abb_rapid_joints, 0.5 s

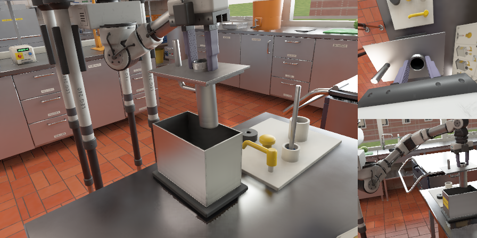R joints -39 118 79 81 68 104 35, 773 -50 1217, 4 6 -100, 99 15 5, 41. Torso joints 688. Camera 1186 -376 1330, -77 49 -40, 56 83 -7
MoveAbsJ [-39.0,117.5,79.4,80.9,67.7,104.5,34.8], vmax, fine, tool0;
g_MoveTo 40.7;
Set_torso [687.9];

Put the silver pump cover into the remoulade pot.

MoveAbsJ [-41.1,111.1,84.3,90.6,72.8,96.7,30.9], vmax, fine, tool0;
g_MoveTo 30.7;
